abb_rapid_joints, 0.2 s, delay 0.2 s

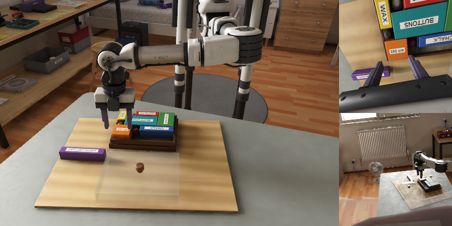R joints -24 98 93 104 84 84 86, 687 -233 95, 2 -1 -100, -25 97 -1, 61. Torso joints 600. Base. Camera 1329 92 613, -80 -20 -56, -24 97 1
MoveAbsJ [-24.2,97.6,93.5,103.6,84.2,84.2,86.2], vmax, fine, tool0;
g_MoveTo 60.9;
Set_torso [600.0];
Set_base [0.0,0.0,0.0];

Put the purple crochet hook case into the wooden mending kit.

MoveAbsJ [-18.7,98.9,93.4,96.3,82.3,85.4,70.9], vmax, fine, tool0;
g_MoveTo 42.9;
